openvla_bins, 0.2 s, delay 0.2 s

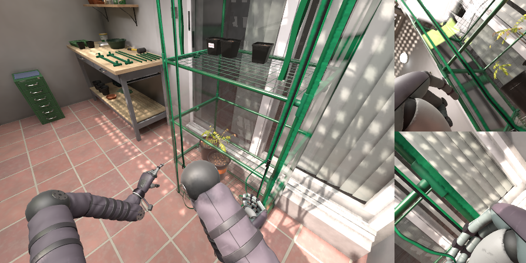R 225 294 764, -17 -45 88, 98 -10 14, 0, tips 18 32 141, 21 45 142, 4 40 139, -13 42 136, -27 45 121. L -219 260 1002, 37 -7 93, -22 96 16, 82, tips 15 25 137, 15 -109 140, 7 -35 79, -9 -33 70, -22 -32 63. Camera 1356, 0 -80 -60

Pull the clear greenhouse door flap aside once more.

128 128 128 128 128 128 0 128 128 128 128 128 128 128 128 128 128 128 128 128 128 128 128 128 128 128 128 128 182 128 128 128 128 128 128 128 128 128 128 128 128 128 128 128
